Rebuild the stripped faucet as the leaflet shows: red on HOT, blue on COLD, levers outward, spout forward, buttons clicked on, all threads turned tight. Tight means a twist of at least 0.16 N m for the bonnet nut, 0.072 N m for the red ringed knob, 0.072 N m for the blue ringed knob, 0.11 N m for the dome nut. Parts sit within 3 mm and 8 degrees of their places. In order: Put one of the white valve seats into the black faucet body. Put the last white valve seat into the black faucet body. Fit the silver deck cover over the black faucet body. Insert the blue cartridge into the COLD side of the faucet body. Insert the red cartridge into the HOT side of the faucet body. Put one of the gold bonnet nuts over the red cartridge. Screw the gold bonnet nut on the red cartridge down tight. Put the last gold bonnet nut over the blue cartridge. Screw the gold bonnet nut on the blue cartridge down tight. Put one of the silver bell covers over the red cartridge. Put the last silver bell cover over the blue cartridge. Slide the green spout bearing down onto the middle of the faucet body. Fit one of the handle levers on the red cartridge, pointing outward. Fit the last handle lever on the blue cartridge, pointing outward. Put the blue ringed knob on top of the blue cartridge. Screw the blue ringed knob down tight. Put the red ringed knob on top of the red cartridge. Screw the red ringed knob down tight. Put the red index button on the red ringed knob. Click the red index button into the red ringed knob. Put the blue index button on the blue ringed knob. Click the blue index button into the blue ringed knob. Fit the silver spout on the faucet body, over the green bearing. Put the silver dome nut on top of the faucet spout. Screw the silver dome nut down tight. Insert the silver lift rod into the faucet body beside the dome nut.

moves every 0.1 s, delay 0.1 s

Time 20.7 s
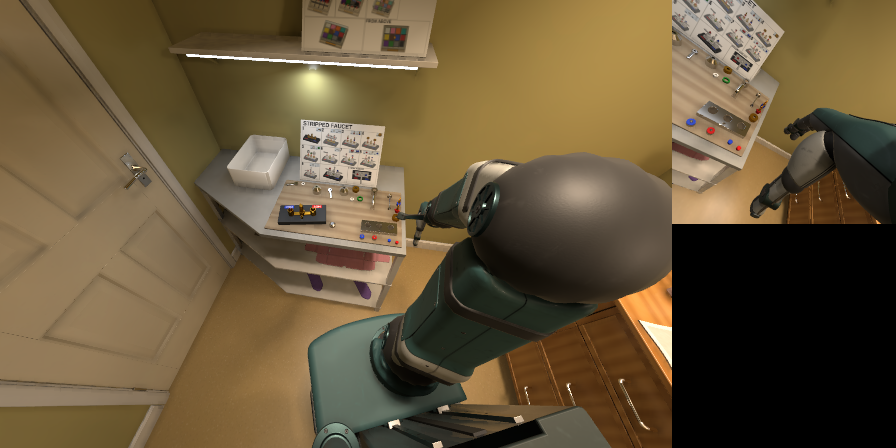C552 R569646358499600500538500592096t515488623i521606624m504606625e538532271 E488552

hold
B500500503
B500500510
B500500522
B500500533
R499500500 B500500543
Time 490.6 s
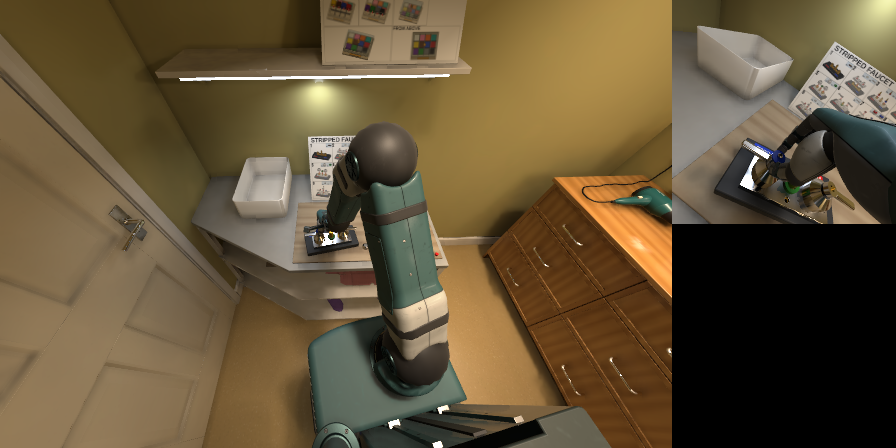C552 R485679380472596501498499600006t514532624i516561625m507544566e517550316 E488552

R506506497512532545500
R505505497513522537500t504514496m500501499
R503503499508510519500
hold
R501500501
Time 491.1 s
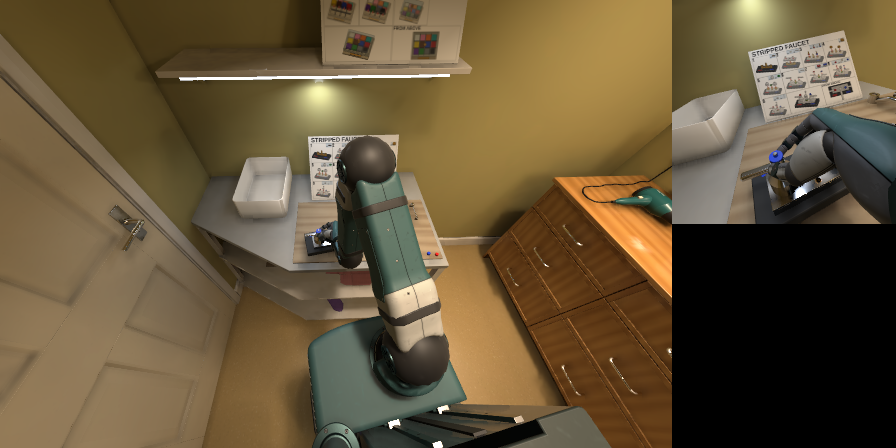C552 R486679379428560536545500589007t515531625i516561625m507544563e514562328 E488552

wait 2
Rt501508498i500495498
Rt499500500i500499500
Rt500498500i500502500
Rt500497500i500504500
hold
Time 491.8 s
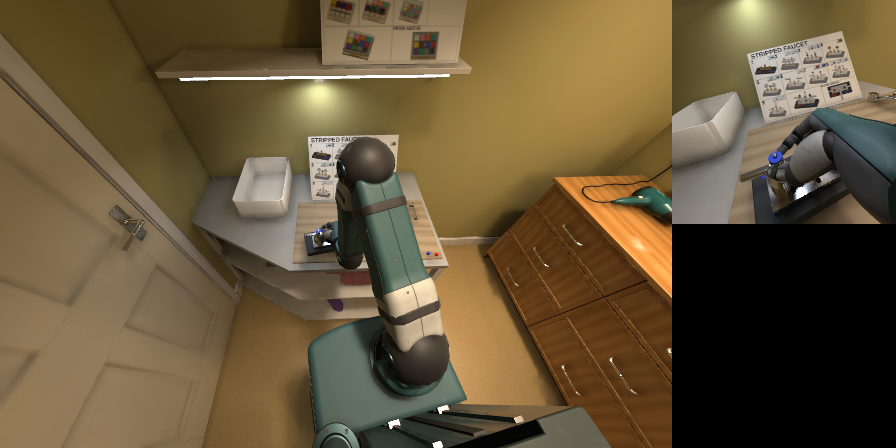C552 R486679380428559537545500589011t514528625i516562625m507545563e514563329 E488552

R500500500i500502500
hold
hold
R498499501496495490500
R496497504489485472500
R495494505488474460500t500499500
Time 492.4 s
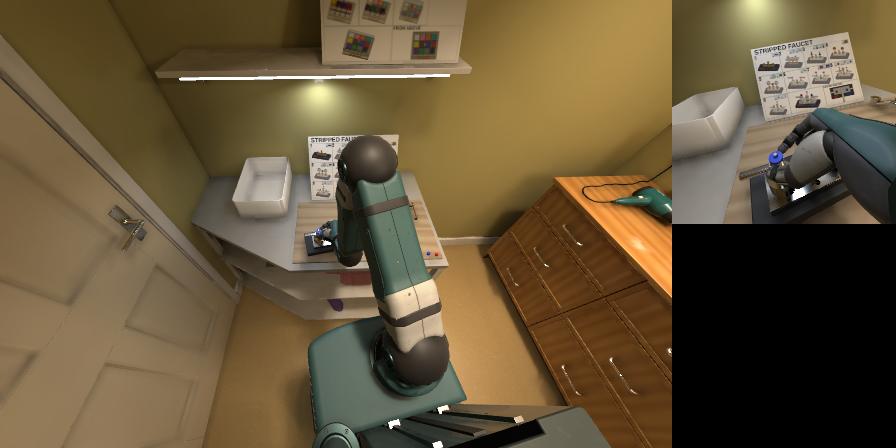C552 R486680380433568530541499591013t514527625i516565625m507545563e515561327 E488552

R495493504491466458500
R494496503496461460500
R494497501501458463500
R494498499506456466500m500499502
R494499497511455469500t501500500i500501501m500499506
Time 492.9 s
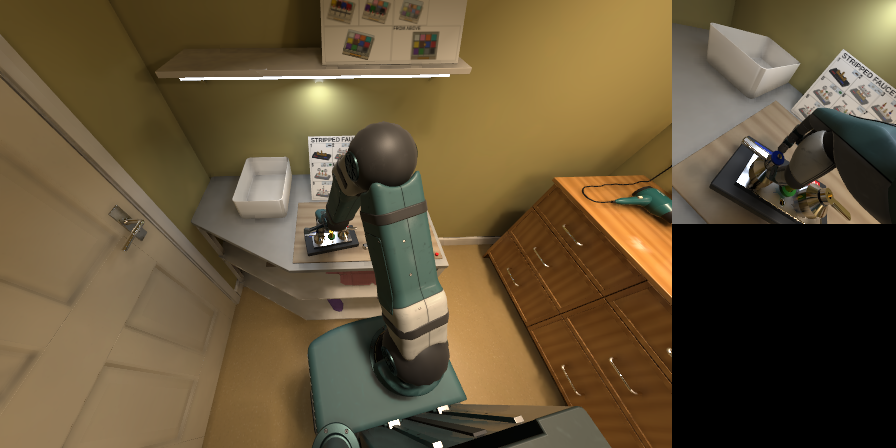C552 R485678380496600500466499594014t514526625i516565625m507544563e517549315 E488552

R495501495517456472500i500502501m500498507
R496502494523457474500
R497502495520467480500t500501500m499500505
R498501497510483490500i499500500m499501504
hold
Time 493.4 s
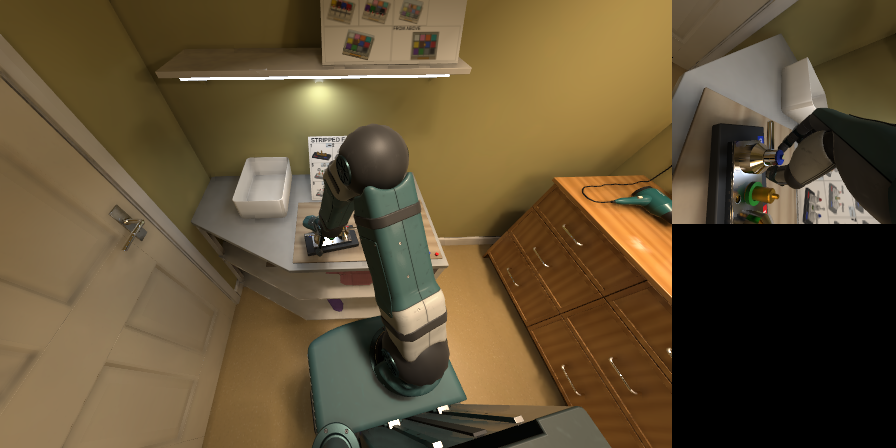C552 R484678380524590535418500557014t515526625i516567626m506543572e514550314 E488552

Rm500501502
R500500500500500500500
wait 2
R500500500499501501500t500506500i501494500
R500500500498502501500
R500500501498503502500t500506500i501493500
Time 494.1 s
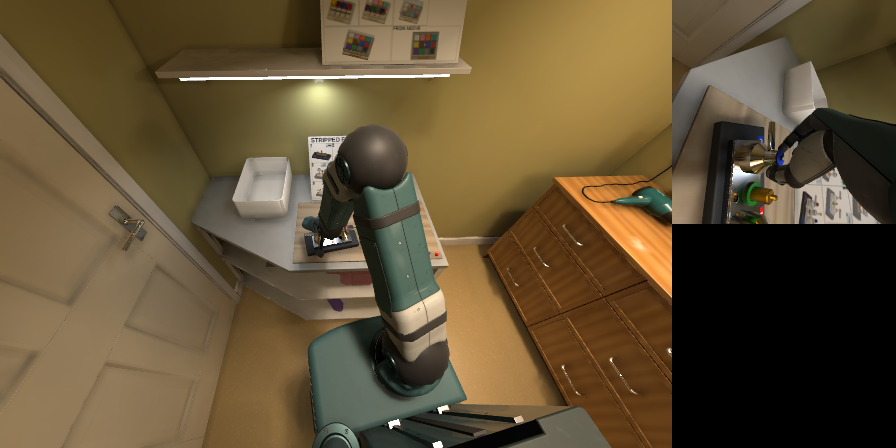C552 R484679380524590536417500556012t515528625i515566626m506544574e514550314 E488552

R500500501498503502500t500503499i500497499
R501500501497504502500t500507498i500493498m500500499
R501499501494509505500t501511496i501490496m500500497
R502499503487523514500t502513496i502488496
R504499505481537522500t502514496i502487496m500500497
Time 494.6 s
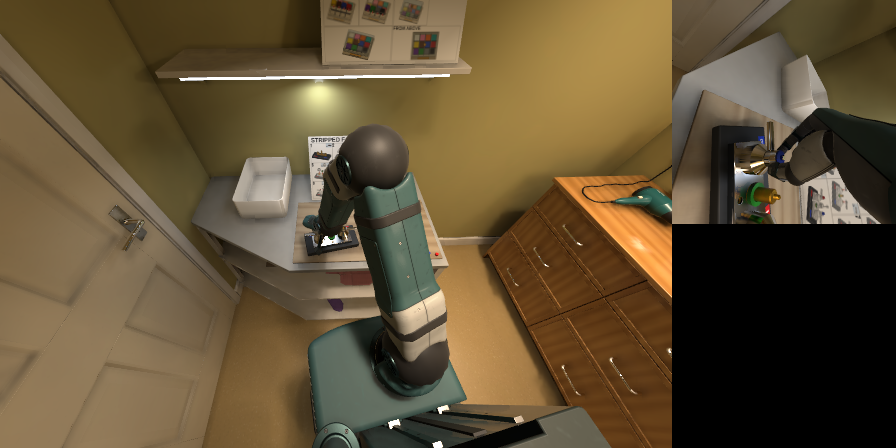C552 R484679380521594525425499566007t514531624i515562625m506544572e515549314 E488552

R505499505482545528500t502514496i502486496m500500497
R506499503486547531500i502487496m500500497
R507500501491546534500t503514496m500500497
R507502499497544537500m500500497
R507504497503541541500
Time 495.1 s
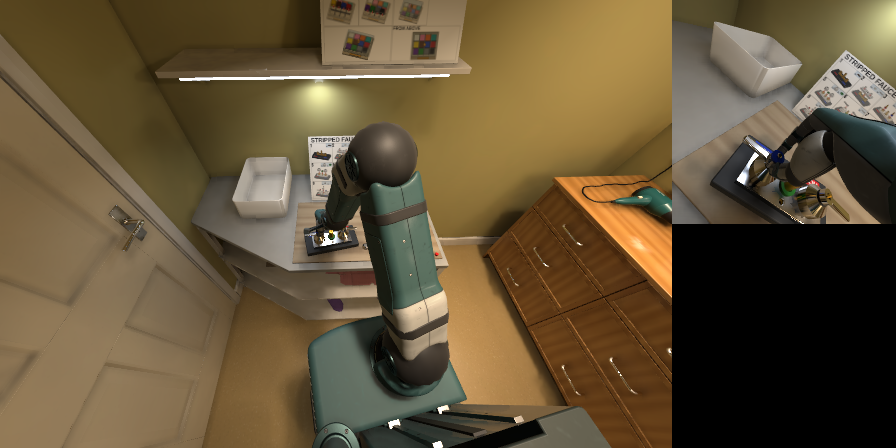C552 R485679380473596500497499600006t513531624i516560625m506544568e517550317 E488552

R507504497508535541500m500500497
R504503498507521528500
Rt505515496m500500497
hold
hold
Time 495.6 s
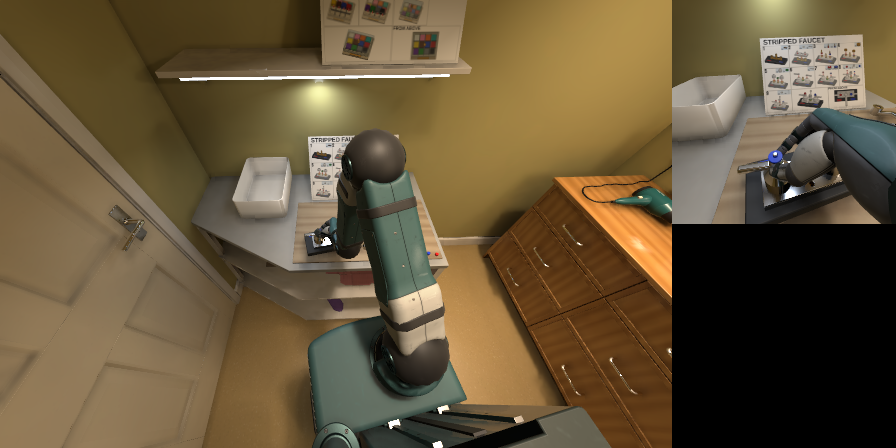C552 R486679379437573525538500593006t513531624i516560625m506544565e516556323 E488552

R500500502t504511497i501491497m500501499
Rt501504499i500497499m500501500
Rt500499500i500501500m500500501
Rt500497500i500503500
Rt501496500i500505500
Rt502497500i499506500m500501503
Rt503498500m500499507
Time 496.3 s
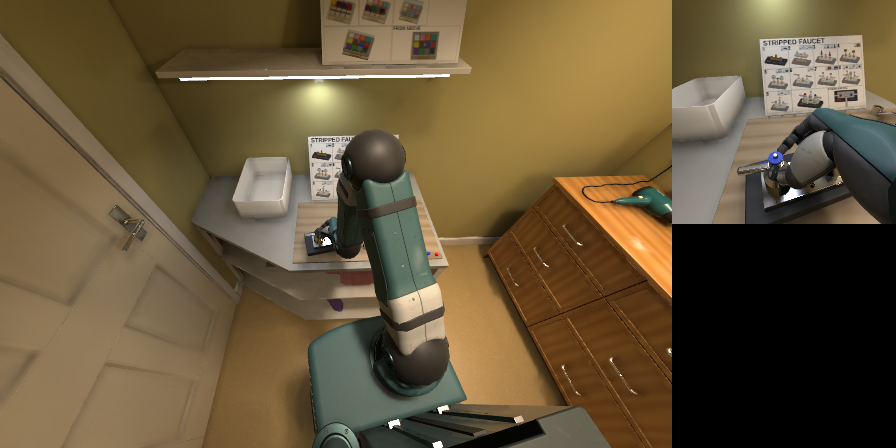C552 R486679380437573526538500593013t512526625i516564625m506545564e516556323 E488552

Ri500502500m500500505
R500499500499498498500t501501500
R497498502496489484500m500500502
R495497504493477470500m500500502
R495496503494469464500m500500502
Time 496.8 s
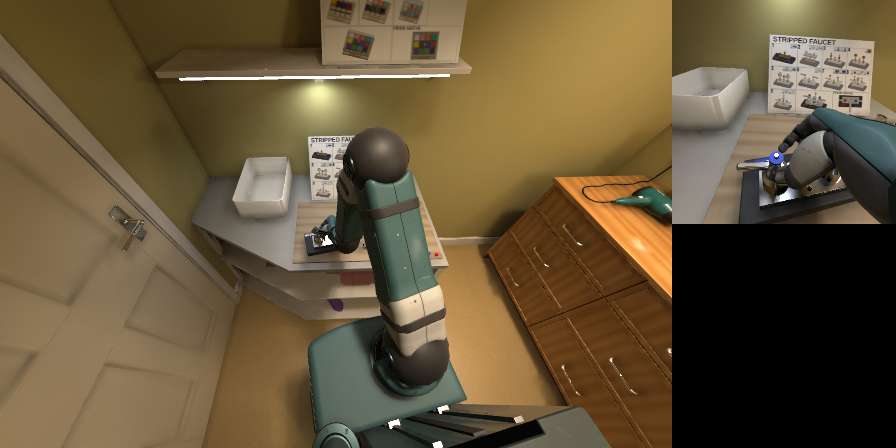C552 R485679380451587513522498598015t515526625i515567625m507544571e517552319 E488552

R495496502497464465500m500500502
R494497501502461468500
R494498500506460470500m500500502
R494500498510459473500
R495501496514460475500
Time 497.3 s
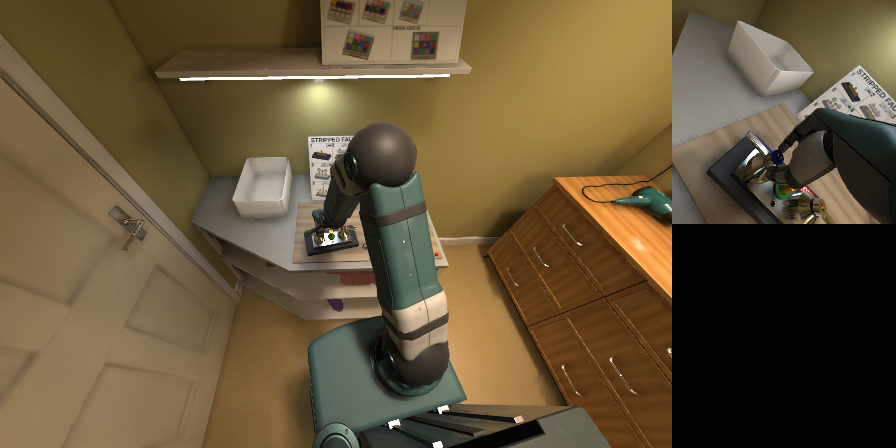C552 R485678380501600501460499592015t515526625i515567625m507544573e517549315 E488552

R496501495519460476500
R496501494521464479500
R498501496515477487500
hold
hold
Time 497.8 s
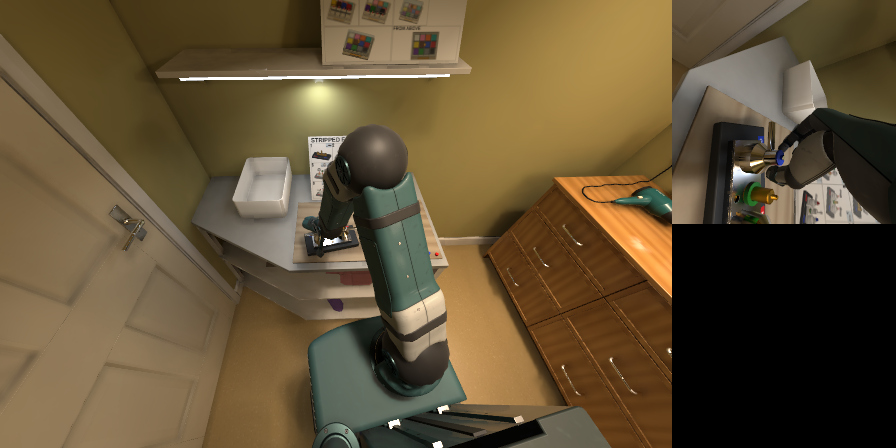C552 R484678380524590537417500556015t515526625i515567625m507544574e514550314 E488552

hold
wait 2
R500500500499501500500t501506500i500495500
R500500500498502501500
R500500501498503501500t500506500i500495500
R500500501498503502500t500501500i500495500
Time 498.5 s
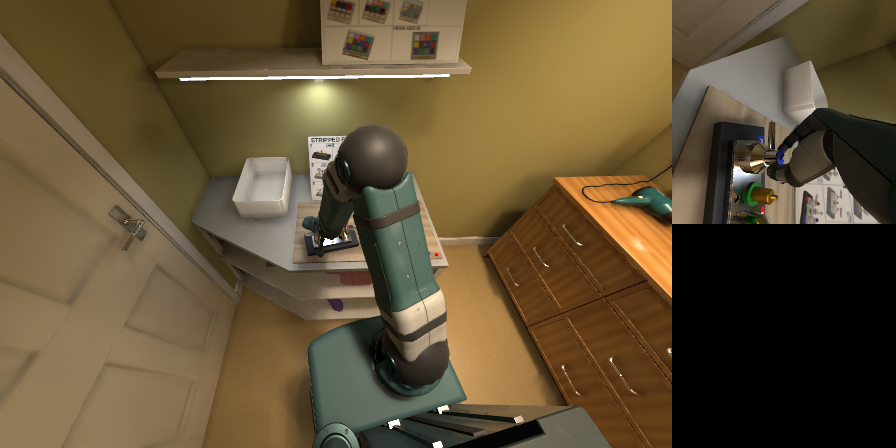C552 R484679380524590535418500557009t515530625i515564626m507544574e514550314 E488552

R500500501497504502500t500504499i500496499
R501499501494509505500t500509497i501493497m500499498
R503499503487523514500t501513496i502490496m500500497
R504499505481537522500
R505499505482544528500t503512496i502489496m500500497
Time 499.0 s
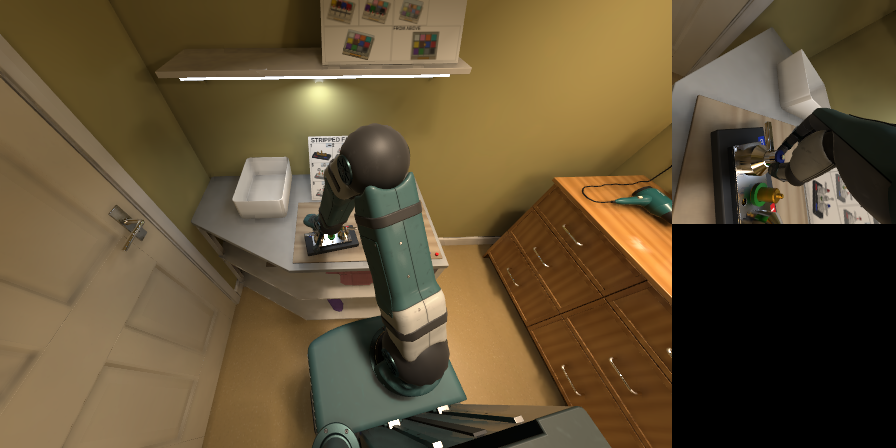C552 R484679380519596521429499571006t514532624i516562625m507544572e515549314 E488552

R505499503486547531500m500500497
R506500501491547534500t503513496i501490497m500500497
R507501499497544537500t504513496m500500497
R507503498504541541500
R507504497508535541500m500500497
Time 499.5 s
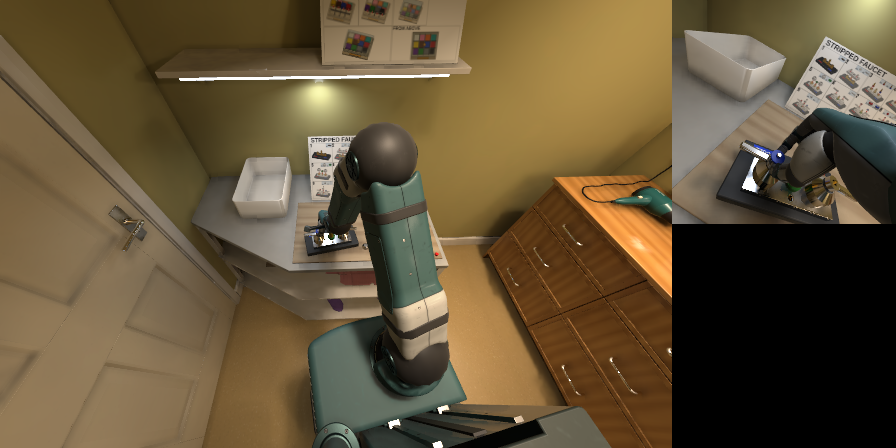C552 R485679380466594503505499600006t513531624i516561625m507544568e517550317 E488552

R504503498506521528500
Rt506513496m500500497
R500499502502501502500
R500500502
R500500502
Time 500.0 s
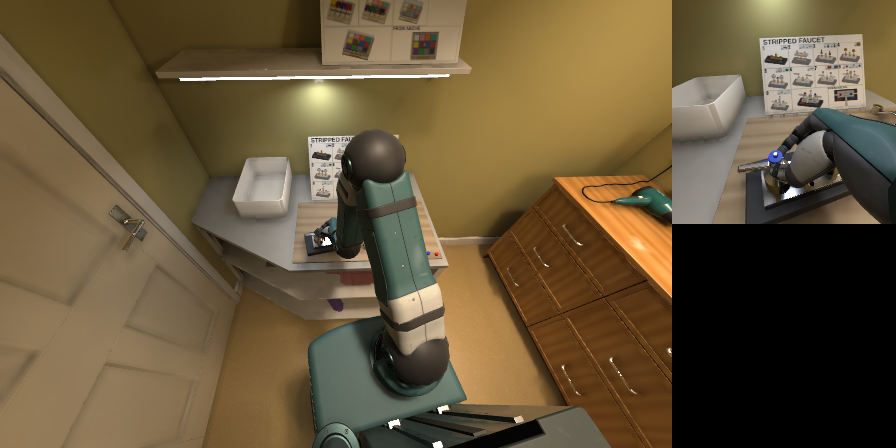C552 R486679380437573526538500593007t513531624i516560624m507544564e516556324 E488552

Rt505510498i501494498m500501499
Rt501503499i500498499m500501500
Rt500499500i500501500m500500501
R500499502500500500500t500497500i500503500m500499501
R500500501i500503500
hold
R500500500500498497500
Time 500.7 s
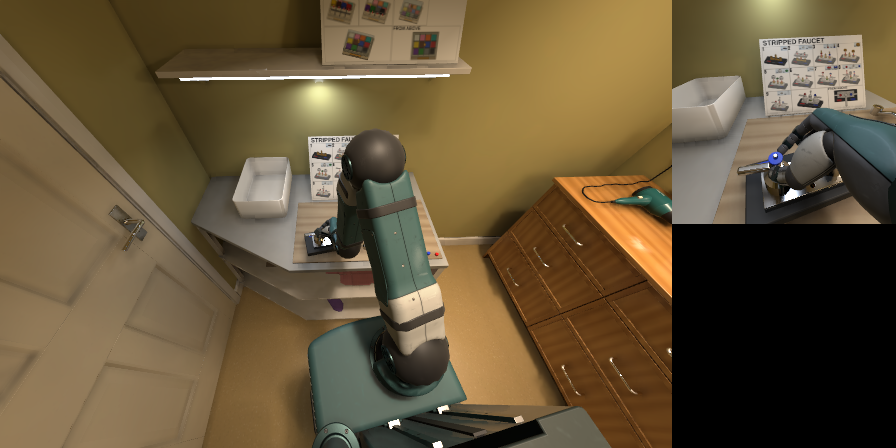C552 R486679380437573526538500593012t512527624i516563624m507544564e516556323 E488552

R497498502496488484500
R495497504493477470500
R495495504494469464500
R495496503497464465500
R494497501502462468500
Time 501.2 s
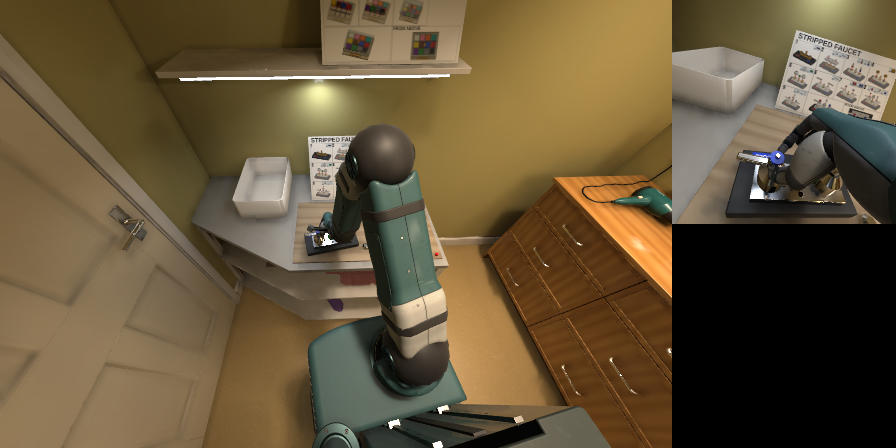C552 R485679380462592506510498600013t513527624i516564624m507544564e517551317 E488552

R494499499506460470500
R495500498510459473500m500500501
R495500497514459474500t501500500i499502501m500499505
R496501495519460476500t502500500i500503501m499500506
R496502494521464479500m499500507
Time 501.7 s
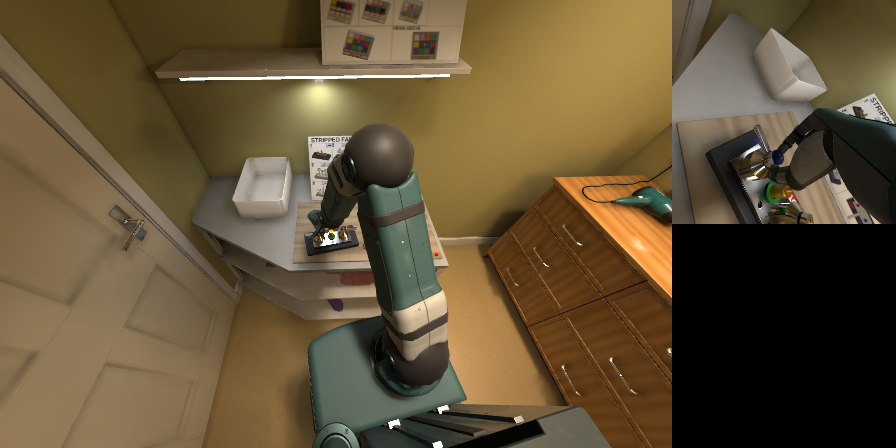C552 R485679380513599511440499580012t513527624i515564625m507544566e515549314 E488552

R498502495514478487500i500501500
R499501498506492495500m500499503
Rm500500502
hold
Rm500501501
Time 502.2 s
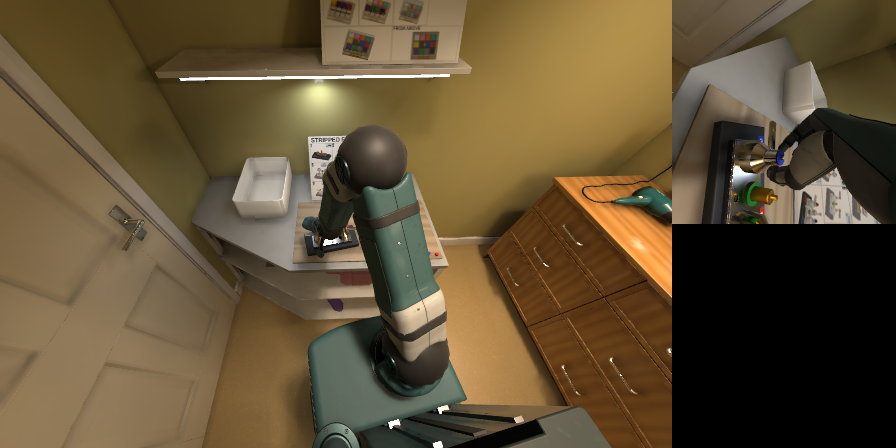C552 R484679380524590537417500556013t515527624i515567625m506543574e513550314 E488552

hold
Rm500500501
hold
R500499500500500500500
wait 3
R500500500499501501500t501504500i500495500
R500500500498502501500
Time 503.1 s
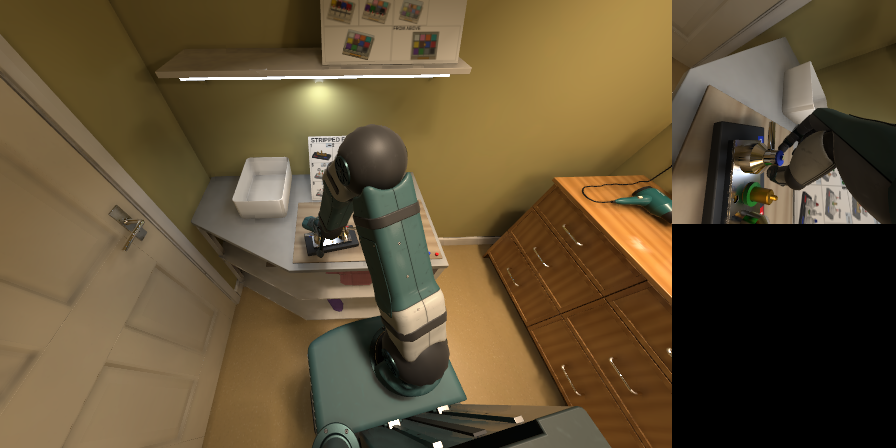C552 R484679380524590537417500556013t515527624i515567625m506543574e513550314 E488552

R500500500498502501500i500495500
R500499501498503502500t500503500
R500499501497505503500i500496499
R501500502494509505500t501506499i501493498m500500497
R502499503487522513500t501506498
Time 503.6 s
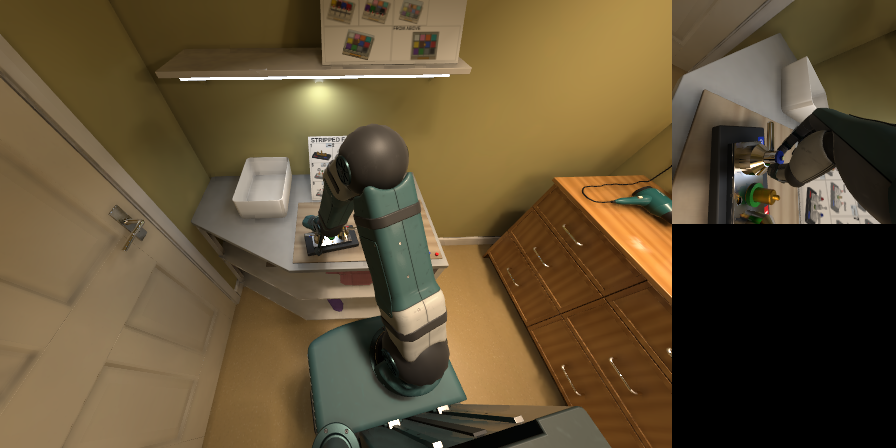C552 R484679380523593530421499561008t515530624i515562625m506543574e514549314 E488552

R504499504481537522500t501508498i501492498m500500497
R505499505481545528500m500500497
R506500503485547531500t502509498i501491498m500500497
R507501501492546534500t503511497i502491497m500500497
R507502499497544537500t504513497i502490497m500500497
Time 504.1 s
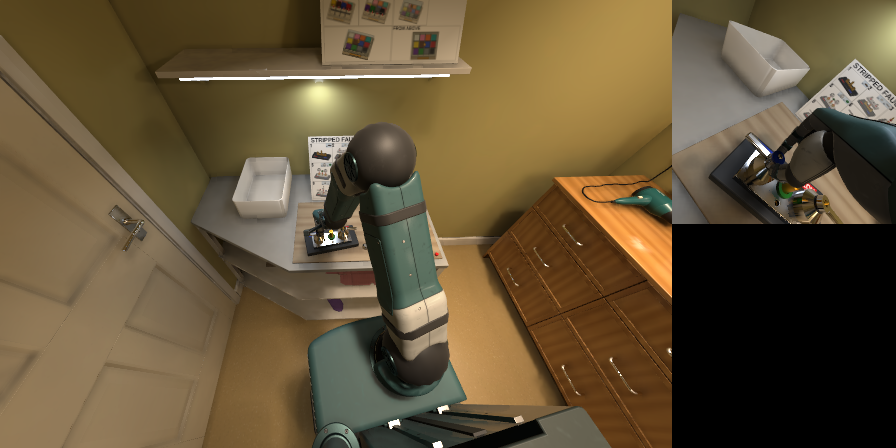C552 R485679380479598499488498599007t513530624i516560625m506543569e517550316 E488552

R507503497503541541500t505514496i502489496m500500497
R507504496508535541500t505514496m500500497
R505503498507521528500m500500497
hold
hold
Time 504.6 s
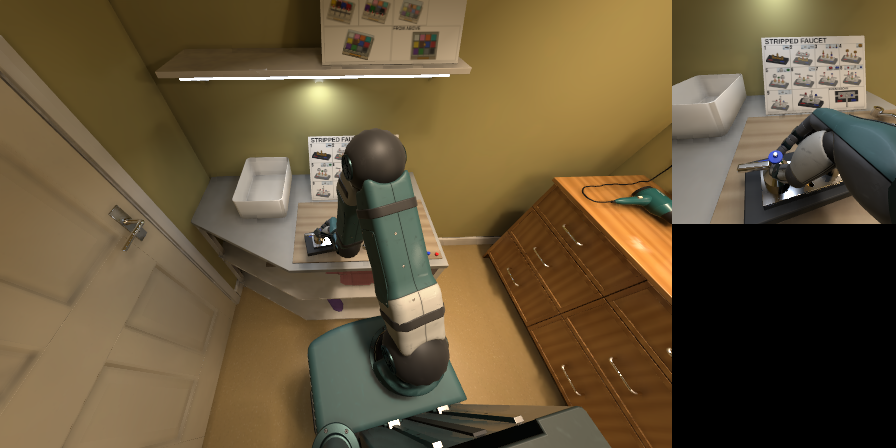C552 R486679379437573525538500593006t513531624i516560625m507544564e516556323 E488552

Rt506513497m500501499
hold
hold
Rt503507498i500495498
Rt499500500i500501500m500499500
Rt500498500i500502500
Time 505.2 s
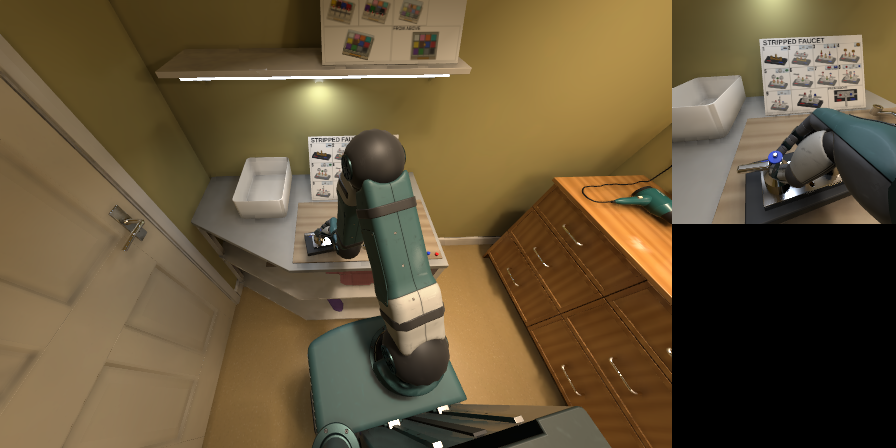C552 R486679380437573526538500593008t512529624i516560625m507544563e516556323 E488552

Rt500496500i500504500
hold
R500500500
hold
Rt501501500i500502500m500500503
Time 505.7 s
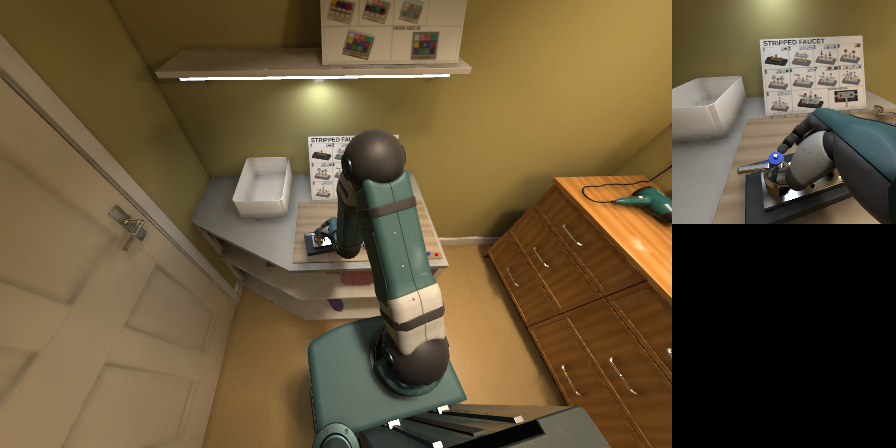C552 R486679380437573526537500593014t512526624i516564625m507544563e516556323 E488552

R498499501498494491500t502501500m500500506
R495498502494483476500t502501500i499502500m500499507
R494496503493472466500m500500504
R494496502495466464500m500500502
R494496502500463467500t501500500m500500502
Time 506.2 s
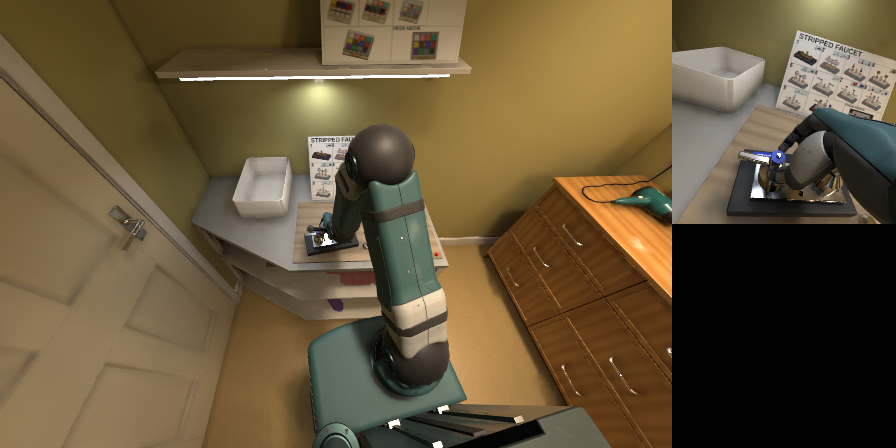C552 R485679380463593505509498600014t514526624i515567625m507543570e517551318 E488552

R494498500504461470500
R494499498508460471500m500500502
R494500497512459473500m500500502
R495501496517460475500
R496502494521461477500m499501502
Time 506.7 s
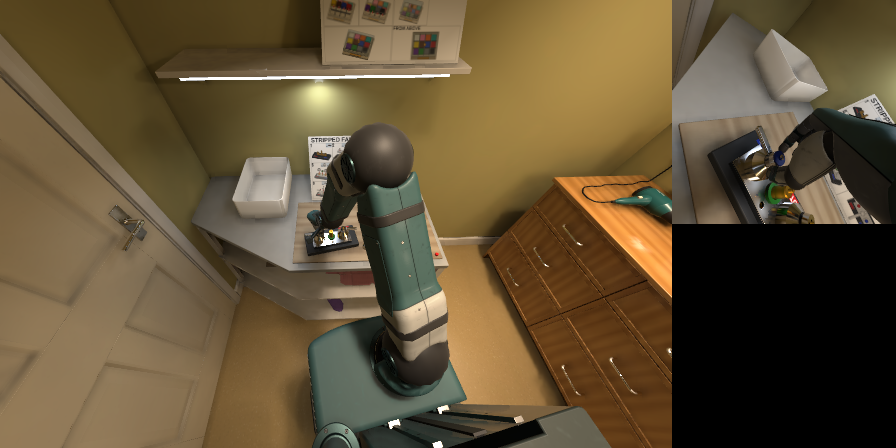C552 R484678380513599511440499580014t515526624i515567625m507542573e516549314 E488552

R498501495518470483500
R499500498510485491500
hold
hold
hold
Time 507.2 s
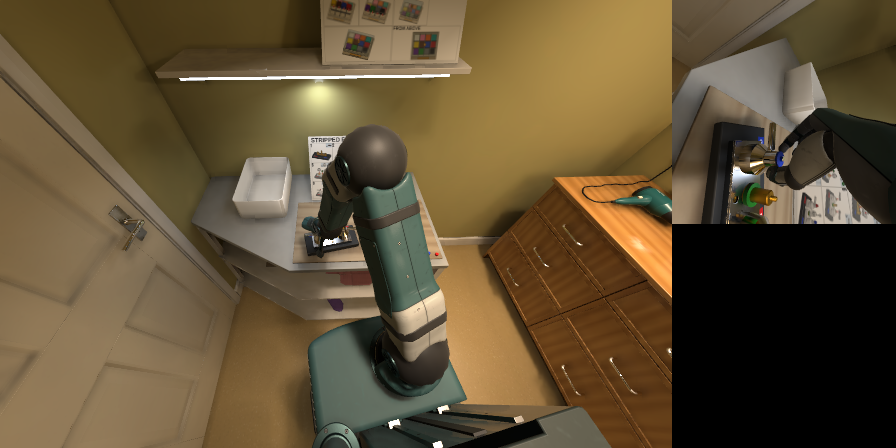C552 R484679379524590537417500555014t515526624i515567625m506543574e513550314 E488552

R500500500499501501500t500505500i500496500
R500500500498502501500
R500500500498503502500
R500500501498503502500t500499500i500496500
R500500501497504502500
R501499502494509505500i500496500
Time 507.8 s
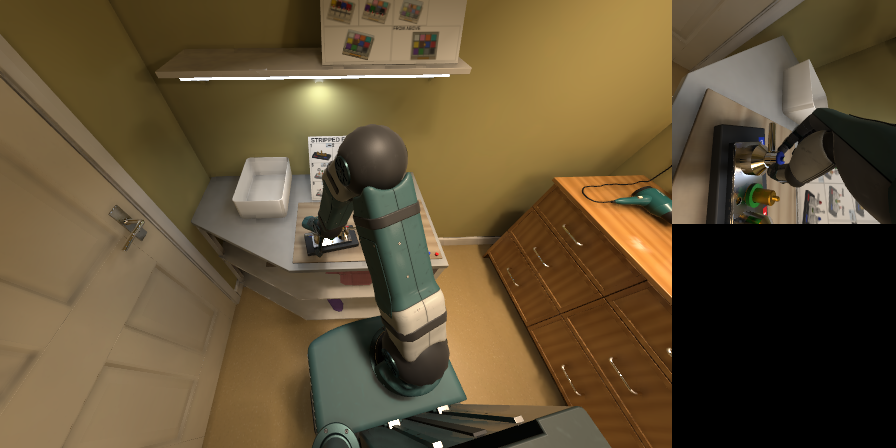C552 R484679379524591533419500559010t515529624i515563625m506543574e514550314 E488552

R503499503487523514500t501506499
R504499504481537522500t501510498i501493498m500500497
R505499504481544528500t501508498i501494497
R506500503485547531500i501494497m500500497
R507501501491547534500t502508498i501493498m500500497
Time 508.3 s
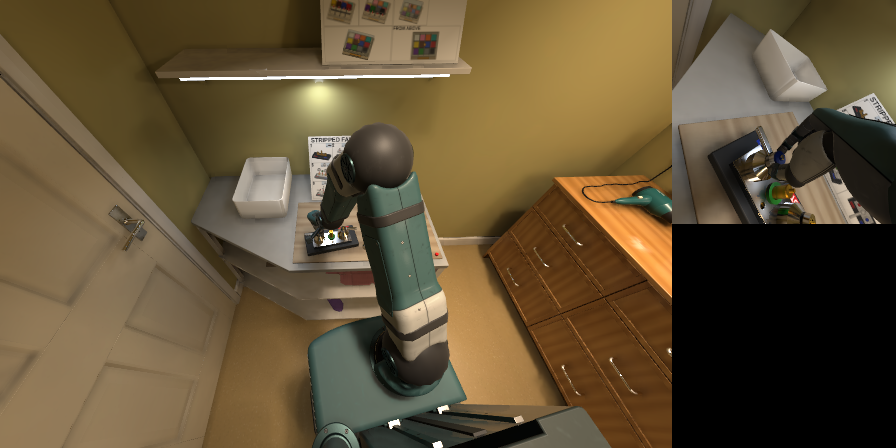C552 R484679380498600501463498593007t513530624i516561625m506544572e516549315 E488552

R508502499497545537500t503509498i501492498m500500497
R508503497503541541500t504510498i501491498m500500497
R508504496507535541500t505511497i501490497m500500497
R505503497506521528500t506512497i502489496m500500497
Rm500500497
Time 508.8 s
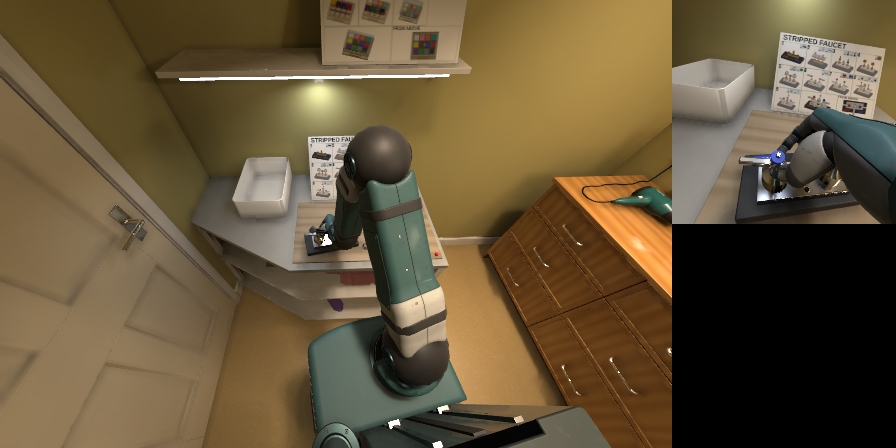C552 R485679379443580520531499595007t512531624i515561625m506544568e516554321 E488552

R501500501501501502500m500500497
Rm500500497
Rt503509498i501492498m500500499
Rt501503499i500498499m500500501
Rt500499500i500501500m500500502
Rt500497500i500503500
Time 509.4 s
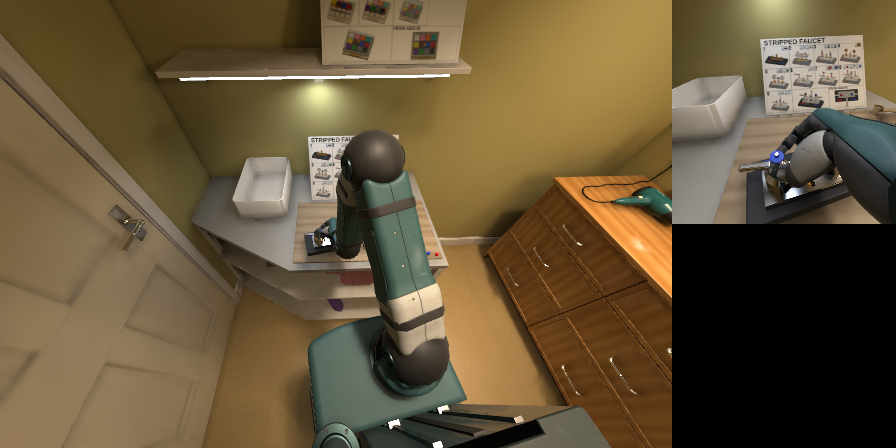C552 R485679379437573526537500593008t514530624i516561625m506544564e516556323 E488552

R500500500
Ri500502500
R500500500499498497500
R497499502496489484500i500502500m500500502
R495497504493477470500t501499500i499502500m500501504
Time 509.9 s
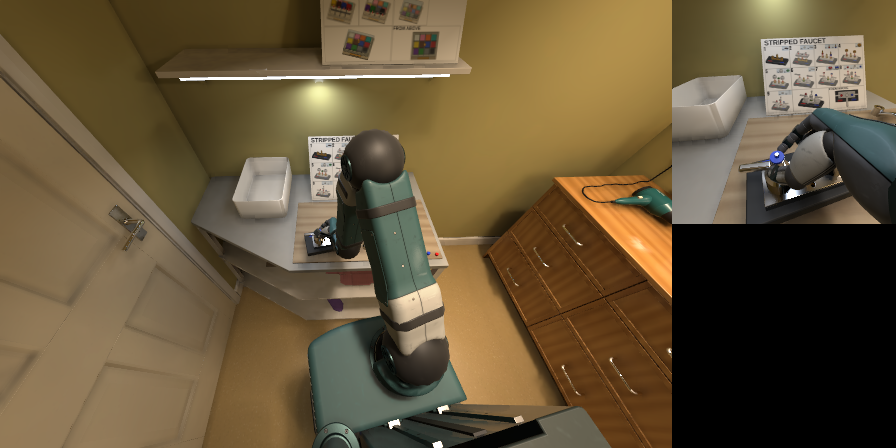C552 R485679379438574525536500593012t514527624i516564625m506544565e516556323 E488552

R495495504494469464500m500500504
R495496502497464465500m500501503
R494498501502462468500m500500502
R494498500506460471500m500500502
R494499498511459473500m500500502
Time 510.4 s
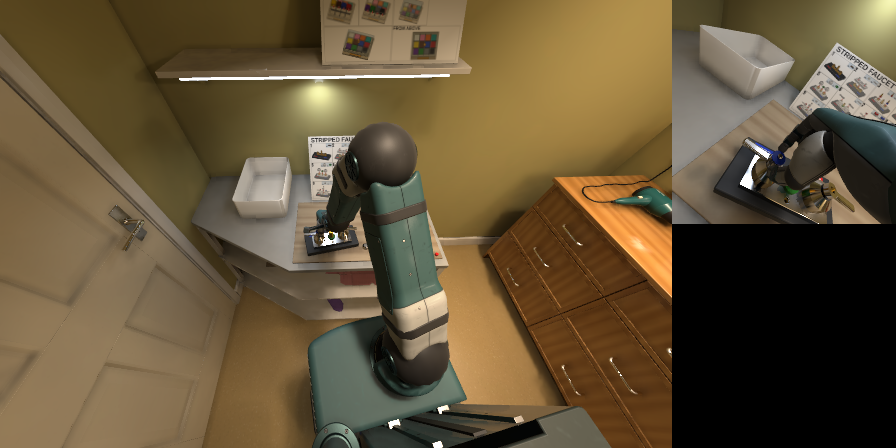C552 R485679380490599499474499597014t515527624i515566625m506544570e516549315 E488552

R495500496515459474500i500501500m500500502
R496501495519460476500m500500502
R496502494521464479500m500500502
R498502496514478487500
R499501498505492495500m500500501
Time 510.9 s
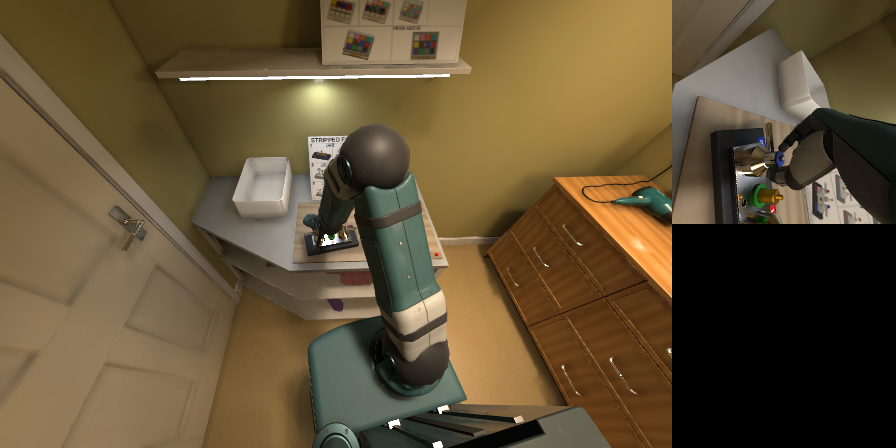C552 R484679379524591534418499558014t515527624i515568625m506544573e513550314 E488552

R500500500
R500500500500500500500
hold
hold
R500499500499501501500t501504500i500497500
R501499500498502501500
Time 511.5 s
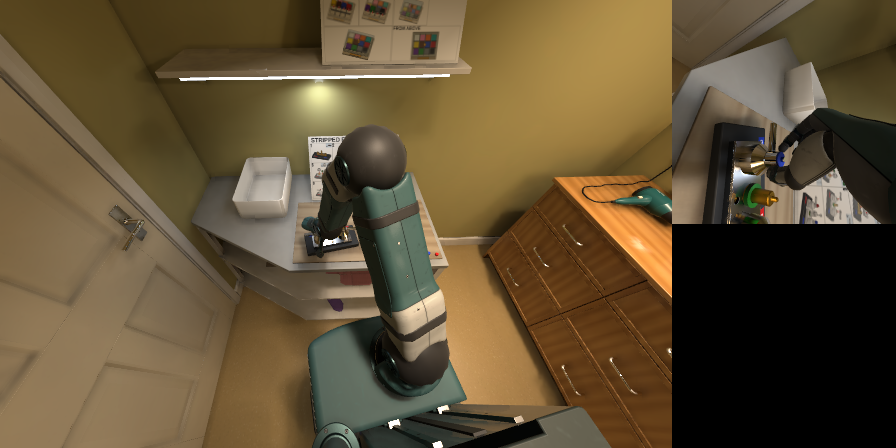C552 R484679379524590536417500556014t515527624i516567625m506544574e513550314 E488552

R501499501498503501500t500504500i499497500
R500500501498503502500t500498500i500497500
R500500501497504503500t500498500i500496500
R501500501494508505500i500496500
R502499503487522513500i500496500
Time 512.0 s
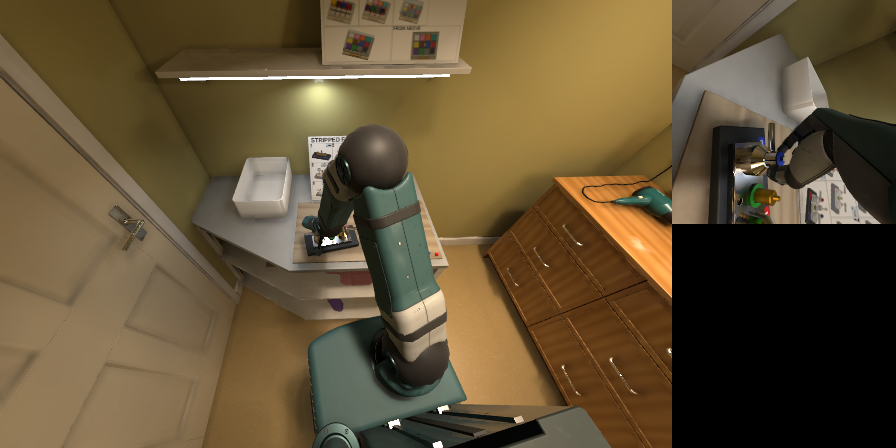C552 R484679379523592531421500561011t515528624i515563625m506544574e514550314 E488552

R504499505481537522500t500502500i500499500
R505499505481545528500t501507499i501494498m500500499
R507500503485547531500t501512497i502490496m500500497
R507501500491546534500t502513497i502489496
R508502498497545537500i502489497m500500497
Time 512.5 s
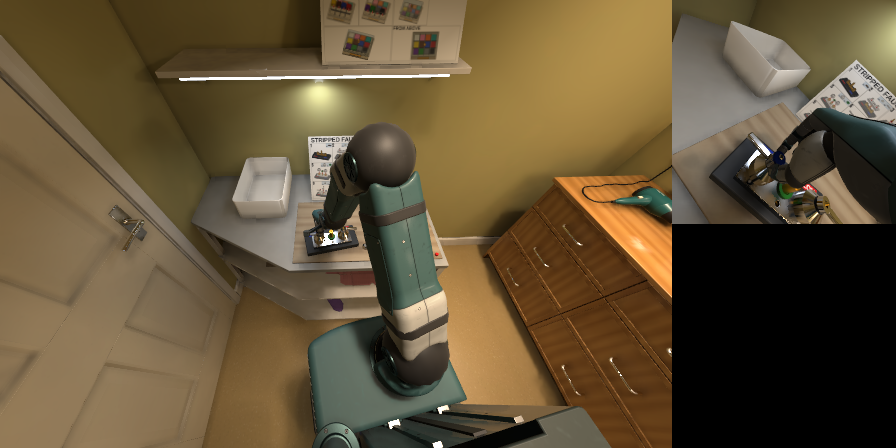C552 R484679380479598499488499599007t513530624i516560625m506544571e517550316 E488552

R507503497503541541500m500500497
R508504496507535541500m500500497
R506503497506521528500t506512497m500500497
hold
Rt506511497i501488496m500500497
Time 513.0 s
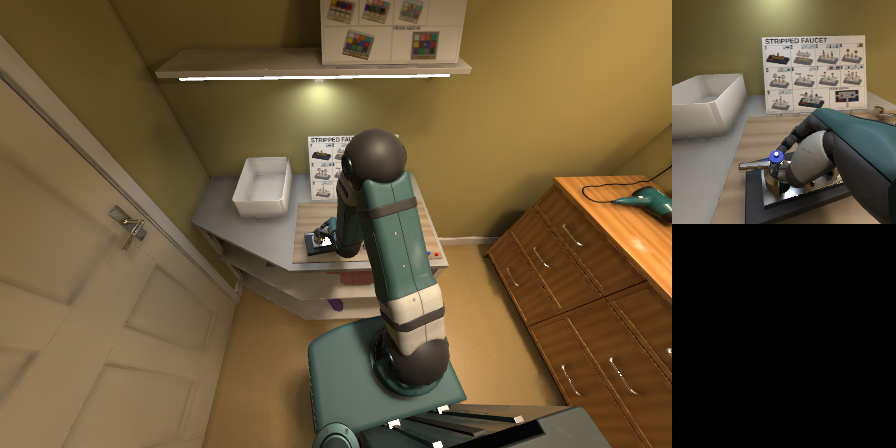C552 R486679379437573525537500593007t513531624i517561625m506544567e516556323 E488552

R500500501501500500500
hold
Rt506511497m500500497
Rt505509498i501492497m500500498
Rt501503499i500497499m500500501
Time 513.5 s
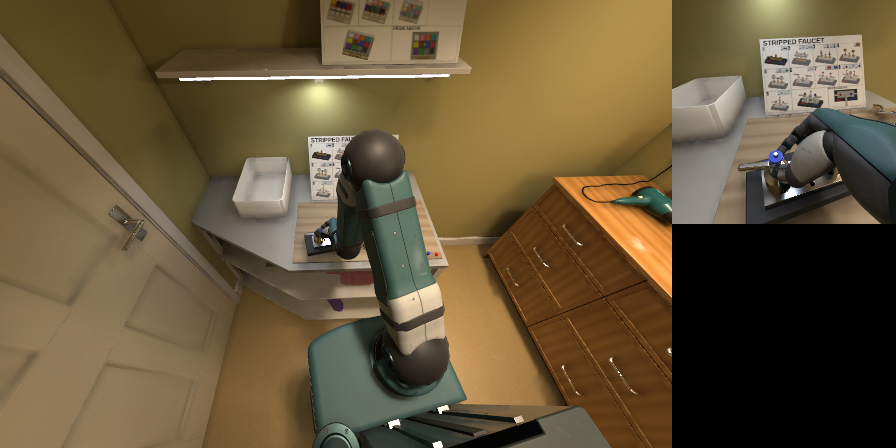C552 R486679379437573526538500593007t513531624i516560625m507544564e516556323 E488552

Rt500499500i500501500
Rt500497500i500503500
Rt500497500i500504500
hold
hold
Rt501500500i500502500m500500502
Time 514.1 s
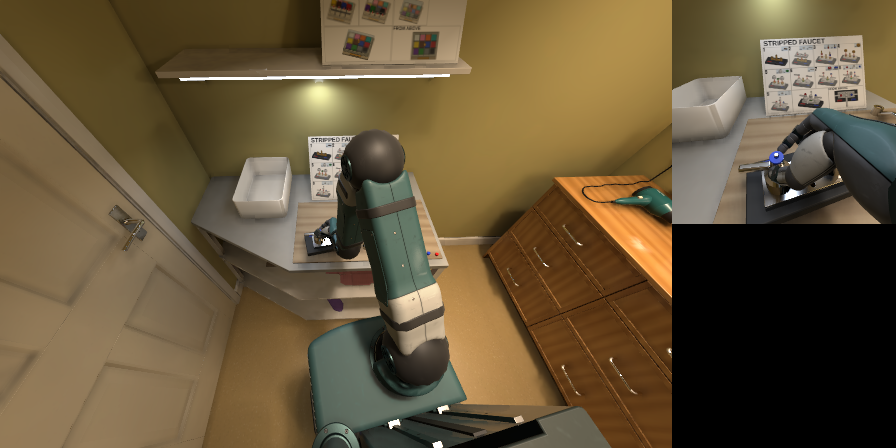C552 R486679380437573526537499593013t512527624i516565625m507544565e516556323 E488552

Rt502500500m500499505
Rm500499505
Rm500500505
Ri499500500m500500502
Rm500500502
hold
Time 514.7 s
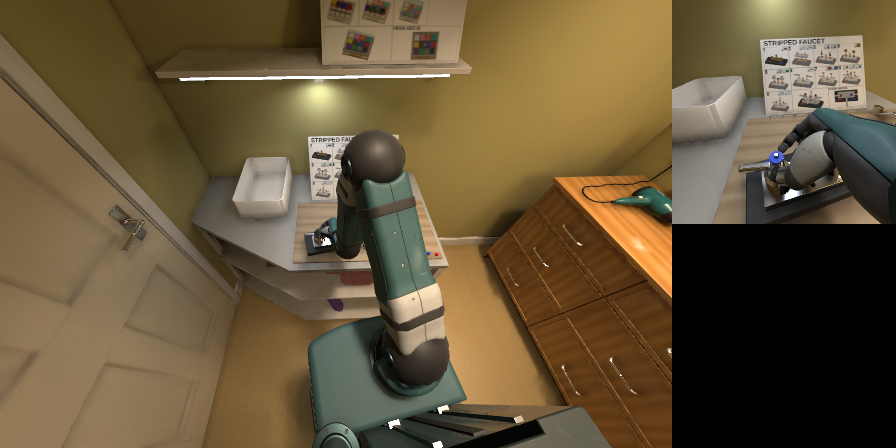C552 R486679379437573526537499593013t514527624i515567625m507543572e516556323 E488552

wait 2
R499499501499498497500
R497498502496489484500
R495497504493477470500
R494496503494469464500
R494496502497464465500
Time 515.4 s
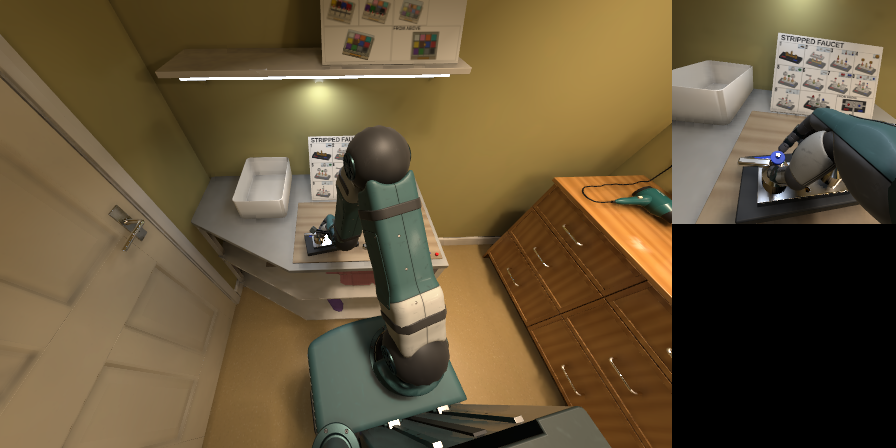C552 R485679380452587512521498598014t514527624i515567625m507543573e517552319 E488552

R495497501502462468500m500500501
R495498500506460470500t501500500
R494500498511459473500
R494501497514459474500m499501501
R496501495519461476500
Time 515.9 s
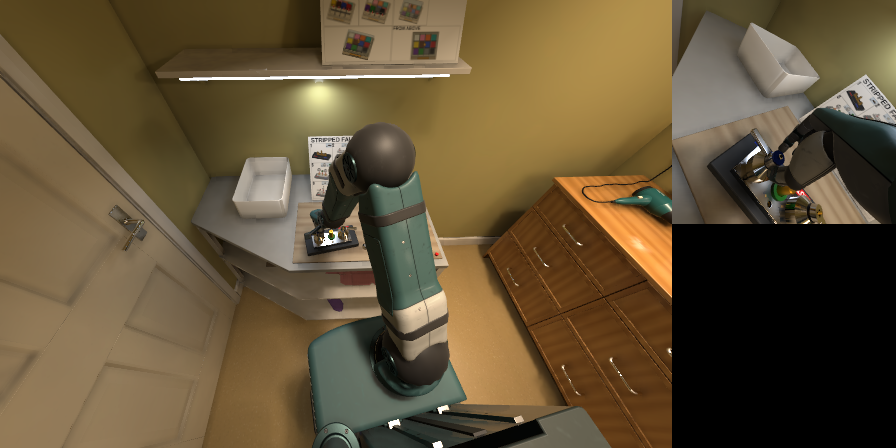C552 R484679380509599507446499584014t515527624i515567625m507543573e515549314 E488552

R497501494521464479500
R498501495514478487500
R499501498506492495500
hold
R500500500500500500500
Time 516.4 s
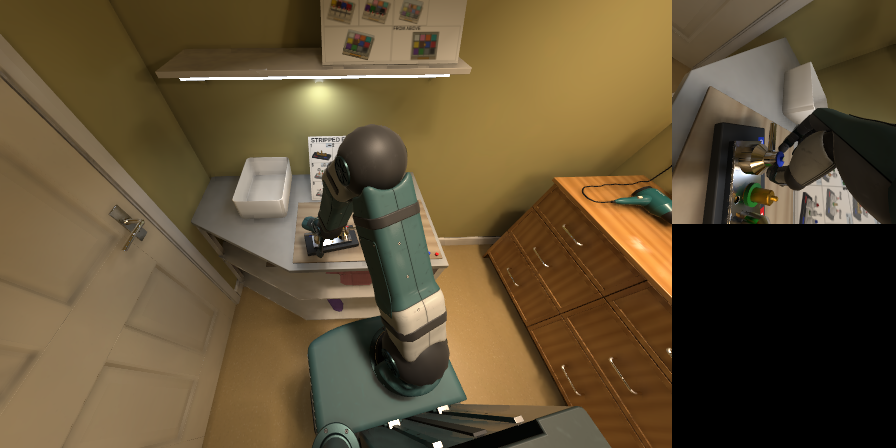C552 R484679379524590537417500555014t515527624i515567625m506544574e513550314 E488552

hold
hold
R500500500499501501500t500504500i500495500
R500500500498502501500
R500500501498503501500i500495500
R500500501498503502500t500498500i501495500
